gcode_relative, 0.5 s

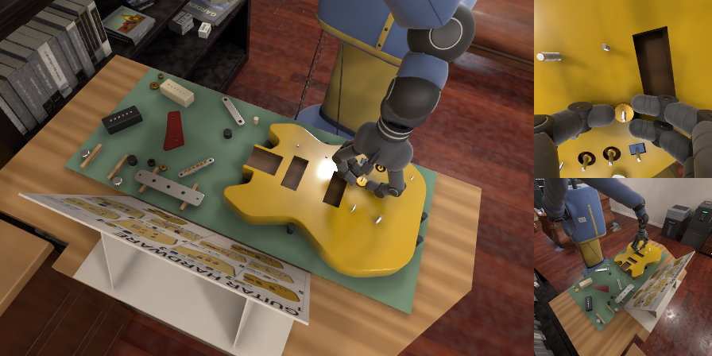R 674 228 58, 1 0 -100, -9 -100 0, 16, tips 0 -20 159, 15 18 161, -15 18 160. Base. Camera 1154 244 716, -47 -24 -85, -56 82 8

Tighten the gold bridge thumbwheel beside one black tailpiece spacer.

G91 G1 X-1.5 Y-0.7 Z-0.3 A0.1 B0.1 C-0.8 S0.0
M100 (thumb) 0.0 4.9 -4.2
M100 (index) 0.0 -5.9 -3.6
M100 (middle) 0.0 -4.9 -3.5
